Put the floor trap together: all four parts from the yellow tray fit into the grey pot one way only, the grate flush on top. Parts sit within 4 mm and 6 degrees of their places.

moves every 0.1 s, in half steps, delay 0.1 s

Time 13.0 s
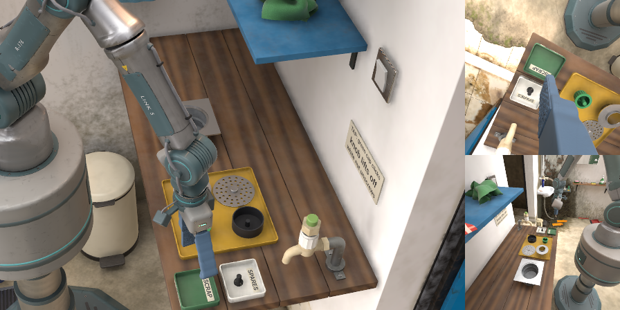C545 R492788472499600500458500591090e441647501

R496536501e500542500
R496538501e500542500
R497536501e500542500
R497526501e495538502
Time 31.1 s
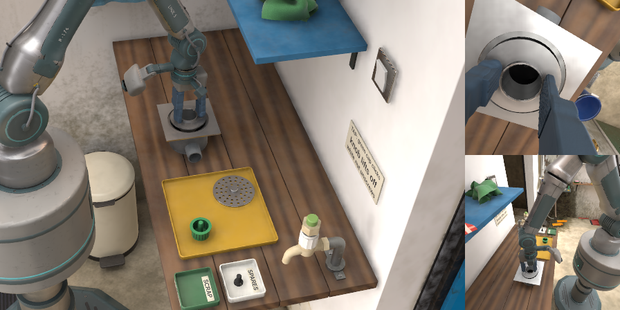C545 R479815601492600496410491458050e444669571

R499528497
R501526498
R501520498
R499514497
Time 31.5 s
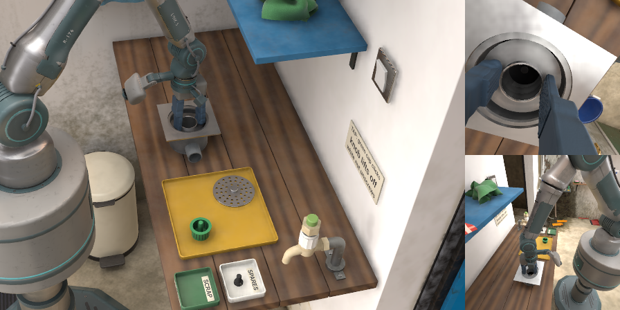C545 R479822600492600496410491458050e447674574

R498510499500500500510
R496504499500500500503
hold
R497498497
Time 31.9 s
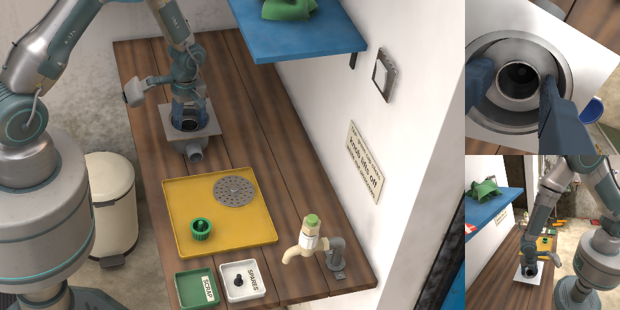C545 R478824601492600496410491458060e448675575

hold
hold
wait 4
R499496497
R499488497e502494501
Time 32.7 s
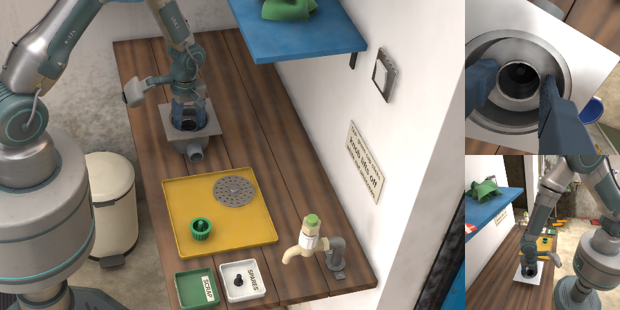C545 R478824600492600496410491458054e448675575

R499474497e502478501
R498458499e500464500
R500446500e497456497
R501450498e499458497
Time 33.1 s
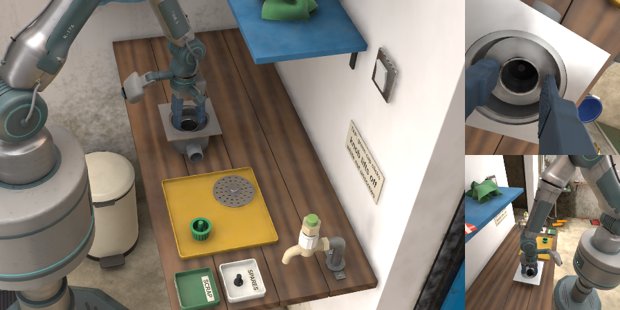C545 R478819600492600496410491458053e448670575

R499460497e504464501
R499462497e506464502
R498458499e504462501
R498462499e505464504
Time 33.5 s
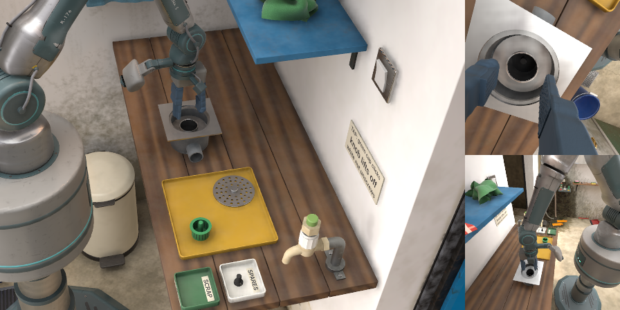C545 R478809600492600496410491458053e448661574

R499474497e509476505
hold
hold
hold
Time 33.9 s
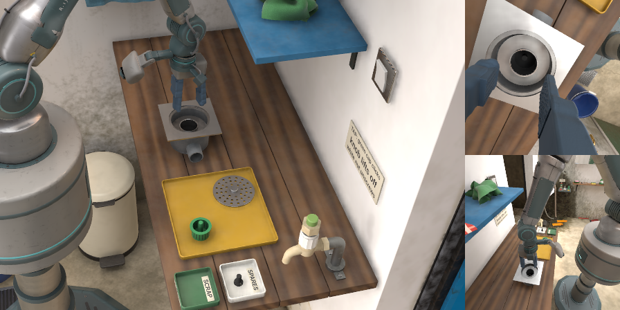C545 R478804600492600496410491458053e448655575

hold
hold
R504500476497496497469
R512502449494492492500
